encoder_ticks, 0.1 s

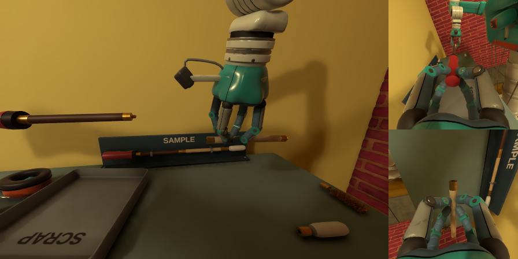R joints 112 50 -96 125 87 -70 146, 398 -118 1019, 31 -2 -95, 63 -74 23, 14, tips 0 -13 121, 15 0 123, 0 15 123, -14 0 122. L joints 75 87 -105 91 20 80 171, 408 322 1059, -1 -100 0, -89 1 46, 21, tips 0 14 121, 15 0 121, 0 -20 122, -18 0 122. Torso joints 449. Base. Camera 169 -14 1092, 96 -14 -24, -15 -99 0
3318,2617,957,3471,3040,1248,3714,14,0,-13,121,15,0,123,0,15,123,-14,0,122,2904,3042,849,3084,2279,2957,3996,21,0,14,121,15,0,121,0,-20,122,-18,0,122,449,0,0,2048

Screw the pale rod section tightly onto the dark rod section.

3344,2715,959,3520,3034,1238,3649,0,0,16,98,-24,0,83,0,-25,82,25,0,83,2912,3027,863,3154,2292,2872,3984,6,-2,-4,109,-18,-9,94,-7,24,82,25,-6,78,449,0,0,2048
